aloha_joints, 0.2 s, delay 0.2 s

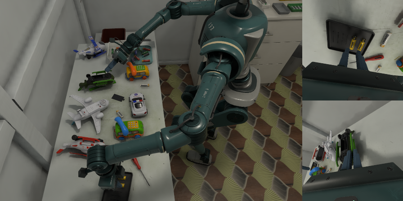R joints 80 0 -100 63 -111 17 53, 590 197 825, 45 74 -50, 56 -67 -49, 6. L joints 85 89 -97 58 -87 91 -16, 276 699 805, -20 -5 -98, 27 -96 0, 22. Torso joints 289. Base. Camera 77 891 1614, 22 -58 -79, -93 -36 0
[1.487, 1.552, -1.696, 1.013, -1.520, 1.592, -0.275, 0.20, 1.389, 0.005, -1.754, 1.103, -1.940, 0.296, 0.926, 0.06, 0.289, 0.000, 0.000, 0.000]

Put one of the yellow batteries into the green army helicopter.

[1.432, 1.423, -1.716, 0.827, -1.467, 1.543, -0.353, 0.20, 1.389, 0.006, -1.753, 1.104, -1.941, 0.297, 0.927, 0.00, 0.289, 0.000, 0.000, 0.000]
